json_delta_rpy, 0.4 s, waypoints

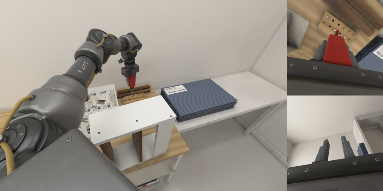R 249 -609 320, 99 -15 0, 0 0 -100, 32. L 613 549 196, 0 -1 -100, 97 -24 0, 42. Base. Head 38 42. Camera 116 52 696, 59 46 -67, 61 -79 0

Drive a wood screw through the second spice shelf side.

{"right": {"position": {"x": -0.2, "y": -0.5, "z": -0.2}}, "left": {"position": {"x": -0.5, "y": -0.1, "z": -11.5}, "rotation": {"roll": -0.2, "pitch": 0.1, "yaw": 0.0}, "grip": 0.29}, "base": {"forward": 0.1, "left": 0.0, "turn_left": 0.0}}
